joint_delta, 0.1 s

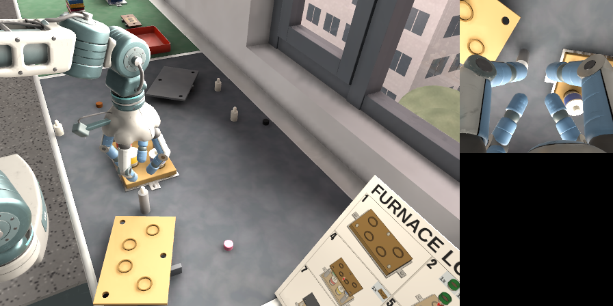R joints 72 -88 -7 120 -2 67 -37, 380 -77 123, 0 1 -100, 59 81 1, 39, tips 0 -29 158, 29 0 157, 0 29 157, -29 0 157. Torso joints 586. Base. Camera 245 -673 667, 40 65 -64, 88 -48 6

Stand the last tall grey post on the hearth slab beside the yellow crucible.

R517517506515513479455501t500500500i500500500m500500500r500500500 B500500500
